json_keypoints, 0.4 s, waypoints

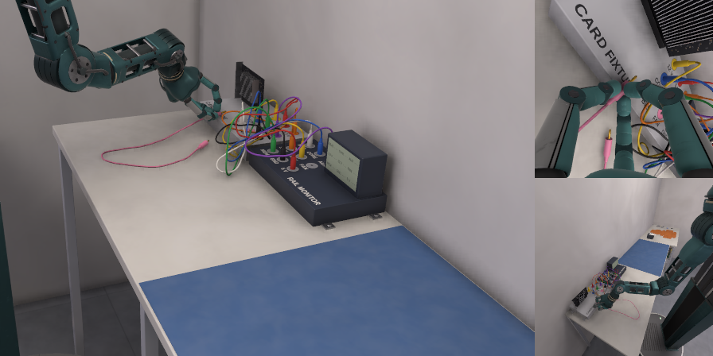R 576 5 56, 66 -30 -69, -4 -93 36, 7, tips 0 -13 152, 8 4 150, -12 7 152. Base. Camera -589 -1072 677, 71 54 -45, 63 -77 6
{"arm": {"points": [497.7, 40.5, 138.9, 576.9, 17.4, 50.7, 575.8, -7.8, 60.4], "thumb": [0.0, -12.8, 152.2], "index": [7.7, 4.5, 150.5], "middle": [-11.8, 6.8, 152.1]}, "base": [0.0, 0.0, 0.000]}

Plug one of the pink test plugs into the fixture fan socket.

{"arm": {"points": [489.1, 44.7, 122.7, 575.5, 20.7, 41.2, 573.1, -9.7, 54.4], "thumb": [0.0, -16.1, 152.3], "index": [9.8, 5.5, 150.5], "middle": [-14.0, 7.9, 152.1]}}
